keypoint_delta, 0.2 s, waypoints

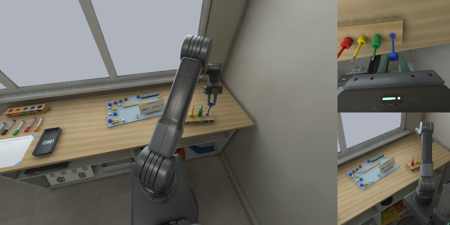R 291 612 613, 4 91 -42, 100 0 9, 28. Base. Head -11 49. Camera 764, 0 75 66, 100 0 0

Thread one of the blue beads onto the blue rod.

R500521500526501502473501498 B500500500
